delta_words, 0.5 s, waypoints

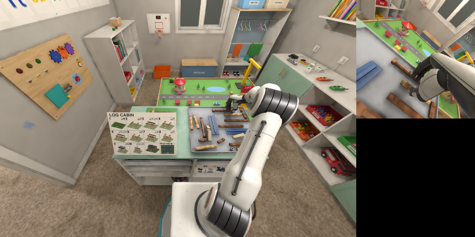R 439 701 723, -1 100 0, -13 0 99, 29, tips 22 41 177, 34 91 178, 9 92 178, -14 57 94, -30 56 84. Base. Head 0 48. Camera 774, 0 74 67, 100 0 0

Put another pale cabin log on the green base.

R right 43 down 2 away 1 cw 5 tipright 1t500500500i500501500r500500499l500500500 B500500500 E499500
